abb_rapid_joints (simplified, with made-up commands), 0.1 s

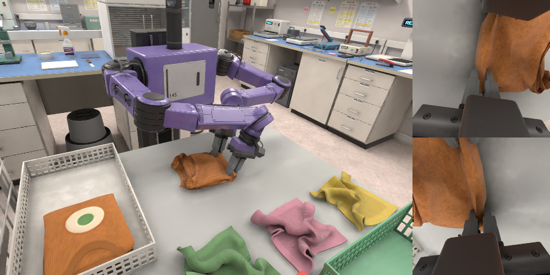R joints 88 10 82 83 -45 -129 -45, 462 -33 803, -9 -36 -93, 24 90 -37, 12. L joints 68 42 95 134 -96 -82 104, 349 -3 805, 18 -42 -89, -24 -90 38, 12. Torso joints 648. Base. Camera 895 -528 1319, -65 56 -51, 63 78 5
T_ROB_R: MoveAbsJ [87.9,9.9,81.8,83.4,-45.2,-129.3,-45.1], v10, fine, tool0;
T_ROB_R: g_MoveTo 11.9;
T_ROB_L: MoveAbsJ [67.8,42.2,94.8,134.2,-96.5,-82.0,104.2], v10, fine, tool0;
T_ROB_L: g_MoveTo 11.7;
Set_torso [647.6];
Set_base [0.0,0.0,0.0];

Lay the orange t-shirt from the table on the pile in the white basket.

T_ROB_R: MoveAbsJ [87.9,10.1,81.5,83.3,-44.9,-129.5,-45.2], v20, fine, tool0;
T_ROB_R: g_MoveTo 6.0;
T_ROB_L: MoveAbsJ [67.8,41.7,94.7,133.7,-96.7,-81.9,104.3], v20, fine, tool0;
T_ROB_L: g_MoveTo 5.7;
